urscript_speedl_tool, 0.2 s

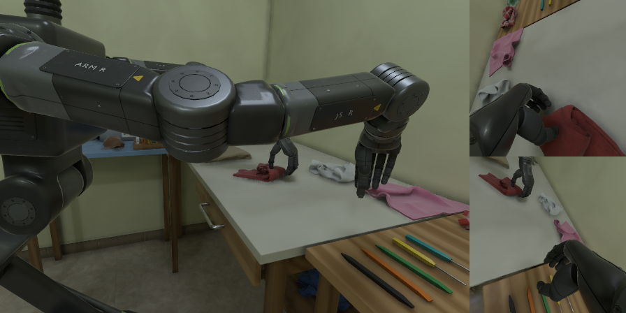R 272 198 520, 0 100 0, 42 0 91, 37, tips 15 21 124, 21 73 125, 4 73 125, -12 73 122, -28 75 109. L 174 301 941, -21 97 15, -79 -26 55, 42, tips 15 -18 124, 21 -75 125, 4 -75 125, -13 -76 122, -28 -78 109. Base. Camera 1139, 1 26 96, 100 -4 0

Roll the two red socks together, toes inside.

speedl(in_tool([0.000, 0.000, 0.000, 0.00, 0.00, 0.00]), a=5) # right
rq_move(156) # right
set_thumb([0.000, 0.000, 0.000]) # right
set_index([0.000, 0.000, 0.000]) # right
set_middle([0.000, 0.000, 0.000]) # right
set_ring([0.000, 0.000, 0.000]) # right
set_little([0.000, 0.000, 0.000]) # right
speedl(in_tool([0.000, -0.015, 0.048, 0.00, 0.00, 0.00]), a=5) # left
rq_move(143) # left
set_thumb([0.000, 0.000, 0.000]) # left
set_index([0.000, 0.000, 0.000]) # left
set_middle([0.000, 0.000, 0.000]) # left
set_ring([0.000, 0.000, 0.000]) # left
set_little([0.000, 0.000, 0.000]) # left
set_base([0.000, 0.000, 0.00])
